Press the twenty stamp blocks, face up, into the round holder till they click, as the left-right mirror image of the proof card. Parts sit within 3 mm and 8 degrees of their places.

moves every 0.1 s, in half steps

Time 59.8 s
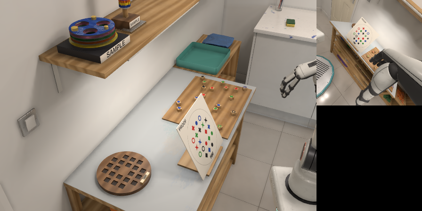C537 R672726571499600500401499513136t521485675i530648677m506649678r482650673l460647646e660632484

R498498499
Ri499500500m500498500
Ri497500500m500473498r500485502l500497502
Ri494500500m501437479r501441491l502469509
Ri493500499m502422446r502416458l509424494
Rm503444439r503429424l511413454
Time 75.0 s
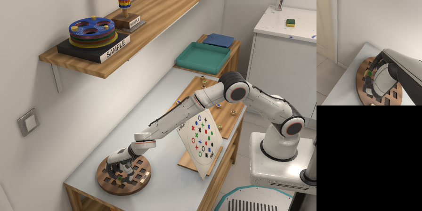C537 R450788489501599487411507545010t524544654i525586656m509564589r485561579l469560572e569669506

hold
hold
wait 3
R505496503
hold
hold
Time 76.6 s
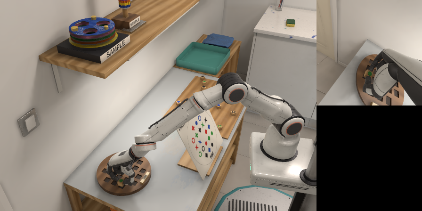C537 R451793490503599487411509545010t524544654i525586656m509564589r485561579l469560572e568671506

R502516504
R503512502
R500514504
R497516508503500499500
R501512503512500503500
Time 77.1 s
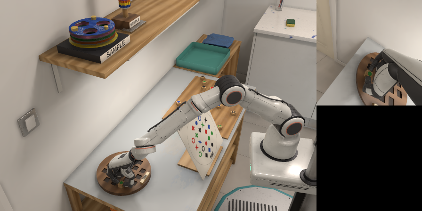C537 R451797491503599488411508546010t525544654i525585656m509564589r485561579l469560572e566673506

R503504495521500509500
R506502494516500505500
hold
R503498499502500501500
hold
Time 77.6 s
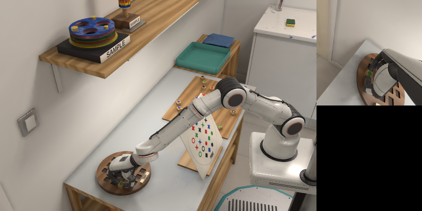C537 R451798491500600498411501546010t525544654i525586656m509564589r485561579l469560572e566674503

hold
Rt501506498i501493497
R502496501t500502499i500498499
Rt500499500i500501500
Rt500499500i500501500
R502494501t500498500i500502500
R502490501t500498500i500502500
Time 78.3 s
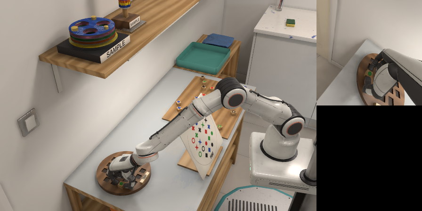C537 R451798491500600498411501546013t525542654i525588657m509564589r485561579l469560572e566674502

R498472503t499494500i499507500m500499503r500499502l500499502
R494456506t499489501i499512499m500499508
R481464511503500499500t499492501i499510500m500499508r500497508l501497507
R473488516t499496500m500500509r500498505l502496506
R473504516503498499500m500500508r500498509l501498507
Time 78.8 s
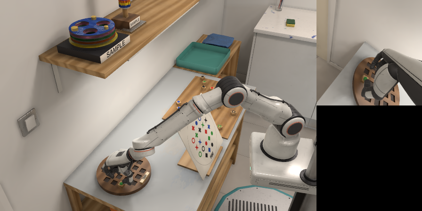C537 R447791493500600499411501546028t523532655i524600656m509563598r486558586l469556578e566674503

R478506512m500499507r500499507l501499506
R490516505502500501500r500499506l500501504
R501528503l501500503
R506534502m500500501
R508536503t501500501
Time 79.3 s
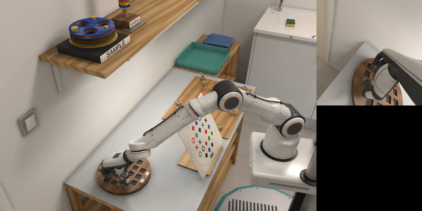C537 R444795494500600500411500545027t522533653i524600657m509562605r486557593l470556585e563678504

R509536504
Rt502499504
Rt502498506
hold
Rt502498507
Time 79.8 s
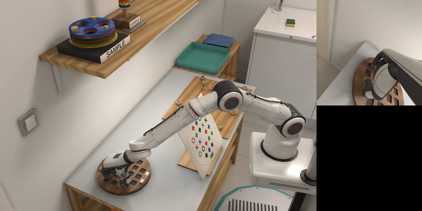C537 R444796494501600499411501545026t523534651i524600657m509562605r486557594l470555585e563678504

Rt502497507
Rt502497508
R507542504
R508548505t502496507
R508550505
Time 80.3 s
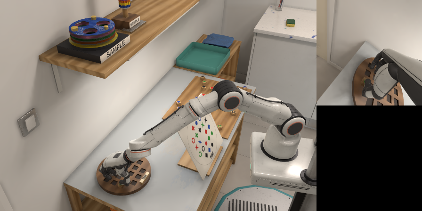C537 R444795494501600498411501545025t522534653i524600657m509562605r486557594l470555585e563678504

R508550505t503495508
hold
Rt503494508
Rt503493509
hold
R506544506t503492509
R502516504
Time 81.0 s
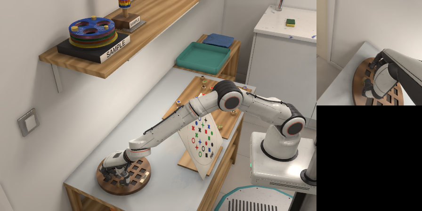C537 R444795494501600498411502545025t523535654i524600657m509562605r486557594l470555585e563678504

R499486509
R503474528t503491506
R513468554502504504500
R520464587t499502496
R528466608501506503500t498505494
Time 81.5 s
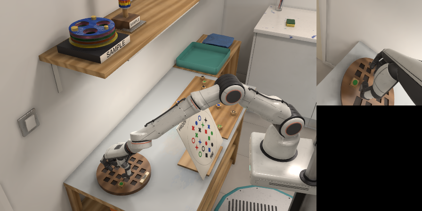C537 R446789505500600500412500547033t526527661i524600657m509562605r486557594l470555585e567672509

R532474623500508500500t497506494
R537478624500506500500
R540482623500506500500
R543484621501506498500t500500499
R547488623501506498500
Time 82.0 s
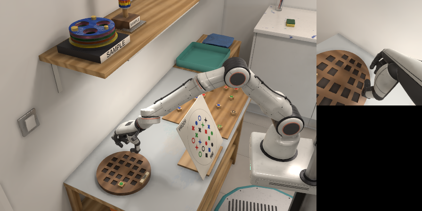C537 R456783539500600500415500552027t523533655i524600657m509562605r486557594l470555585e574662523

R549490622501508498500
R552492622501508498500
R553492620500506500500
R557492618502506501500
R559492619503508499500
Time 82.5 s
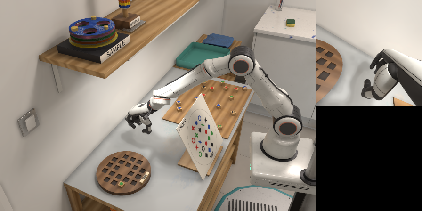C537 R470781572500600500418500557027t523533654i524600657m509562605r486557594l470555585e582656536

R559494615501506498500
R562496614501506498500
R565496613500506500500
R563496612500506500500
R567496614503508499500
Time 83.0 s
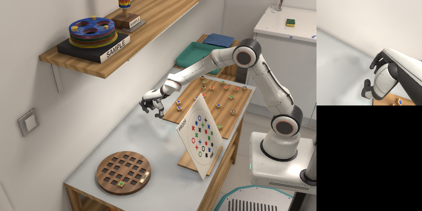C537 R487780604500600499421500562027t523533654i524600657m509562605r486557594l470555585e590654547

R568498613503506499500
R570498612501506498500
R572498613501506498500
R572500610502506501500
R573500609502506501500
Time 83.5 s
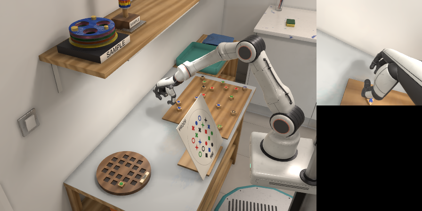C537 R504780631500600499425500566027t523533654i524600657m509562605r486557594l470555585e596655559

R575502608501506498500
R575500608503506499500
R575502608503506499500
R575502605503506499500
R578502605501506498500
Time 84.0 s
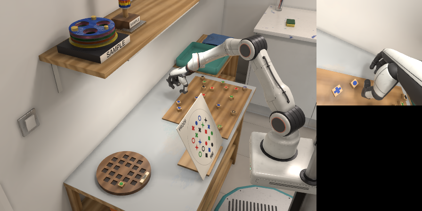C537 R526781665500600499429500570027t523533654i524600657m509562605r486557594l470555585e602661573

R577502602502506501500
R579504603503506499500
R578506600503506499500
R578506600503506499500
R580506601502506501500
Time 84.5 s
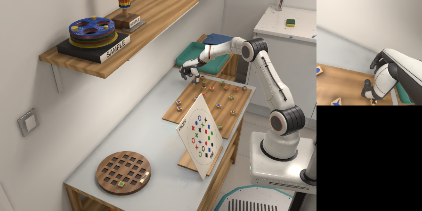C537 R547783694500600499433501574027t523533654i524600657m509562605r486557594l470555585e609672587

R578508600502506501500
R574510595503506499500
R568512587503506499500
R559512574503506499500
R546514558
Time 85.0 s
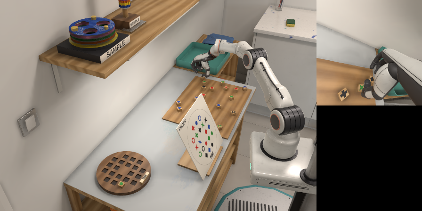C537 R566787719500600499436501577027t523533654i524600657m509562605r486557594l470555585e617693601

R536514544504502500500
R521514526
R511512512502502501500
R502506504
hold
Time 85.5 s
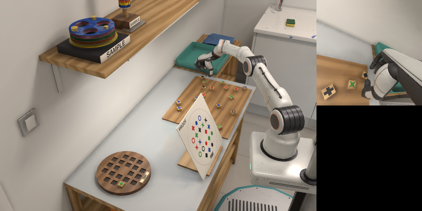C537 R572791726500600499437500578027t523533654i524600657m509562605r486557594l470555585e619704605

hold
hold
hold
hold
hold
R499496494
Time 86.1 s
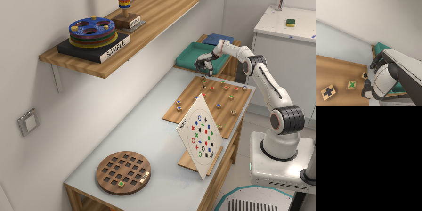C537 R572790726500600500438500578027t523533654i524600657m509562605r486557594l470555585e619703605

hold
hold
hold
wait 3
R500510500t501507500i500495500
R499522502
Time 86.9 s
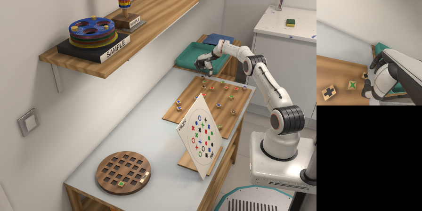C537 R572791726500600500438500578026t524534654i524599657m509562605r486557594l470555585e619703605

R499526502i500495500
R499520502t500503500i501495500
R500514500i501495500
R501510498i501495500
Rt500502500i500495500
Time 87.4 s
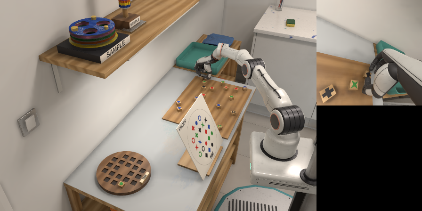C537 R571797727500600500437500578015t524540655i525591657m509562605r486557594l470555585e618708606

Rt500503500i500495500
Rt500503500i500495500
Rt500504500i501495500
Ri501495500
Rt500500499i500498499
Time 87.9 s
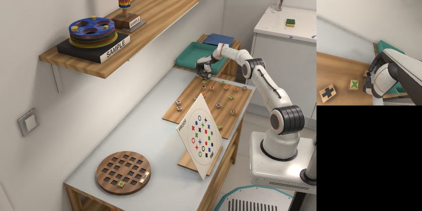C537 R571797727500600500438500578008t524544655i525585658m509562605r486557594l470555585e618708606

Rt500501499i500498498m500500497r500501497l500500497
Rm500500495r500500496l501500496
R501492498t500503499i500497499r500500496
R501484498m500500496r500501496l501501497
R501472498m500500497
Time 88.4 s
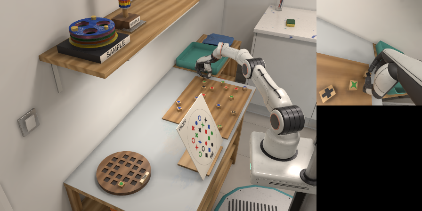C537 R571795727500600500438500578009t524543654i525585657m509562599r486558588l470556580e618707606

R500466496t501503499m500500497r500501497l500501498
R500468496
R501474498
R501486498
hold
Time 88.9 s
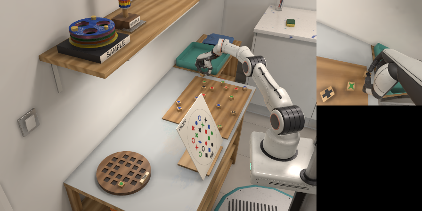C537 R571789727500600500438500578009t525543655i525584657m509562597r486558586l470557578e619704605

hold
R494492484500496500500
R484488466500492500500
R471484446500486500500
R461484427498480499500
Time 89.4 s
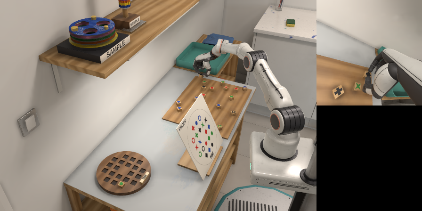C537 R567787718500600500431500573009t525543655i525584657m509562597r486558586l470557578e618695602

R448482411497476501500
R439482399496472500500
R435484394496470500500
R432486392494468501500
R434488393494468501500
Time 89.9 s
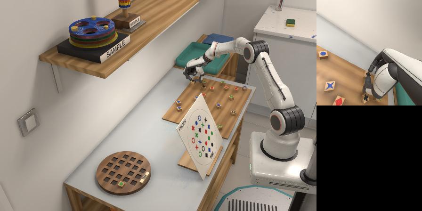C537 R549783691500600498414501552009t525543655i525584657m509562597r486558586l470557578e613676591

R432488392493468500500
R432488392494470498500
R433490390496470500500
R434492388494468501500
R435492391493468500500
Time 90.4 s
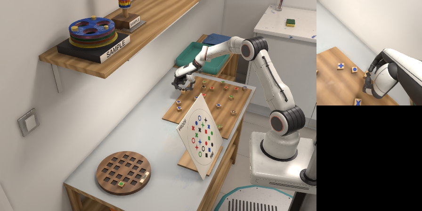C537 R531781661502600496403503525009t525543655i525584657m509562597r486558586l470557578e607667581

R437492391494470498500
R437492391496470500500
R438494389496468500500
R438494386496468500500
R441494385494470498500
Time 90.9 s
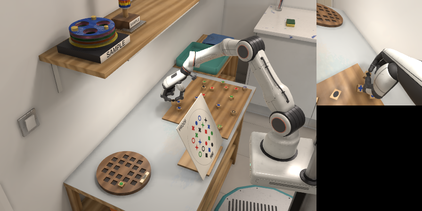C537 R514780631505600494400505495009t525543655i525584657m509562597r486558586l470557578e599662571

R442494387495470497500
R443496385497470498500
R444498383496470500500
R448496385496470500500
R448496385496470500500
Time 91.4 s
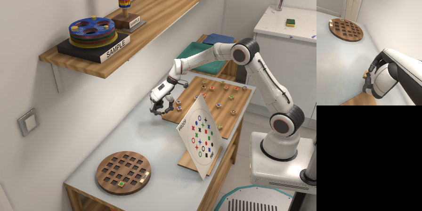C537 R499779599509599494406507467009t525543655i525584657m509562597r486558586l470557578e591660562

R451498385497470498500
R452500383497470498500
R454500380497470498500
R457502382497472498500
R460502381497472501500
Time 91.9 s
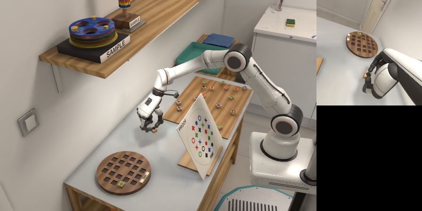C537 R486780567513599496419509441009t525543655i525584657m509562597r486558586l470557578e582662552

R463502381497470501500
R466504380498472499500
R467506378497472498500
R471510379497472498500
R477512385498474499500
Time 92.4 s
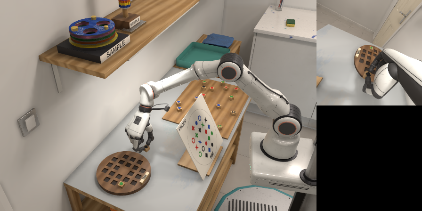C537 R477782533516599499439510421009t525543655i525584657m509562597r486558586l470557578e572667540

R485512395498478499500
R488514411498482499500
R492516431497486501500
R498518448497490501500
R500516471499494502500
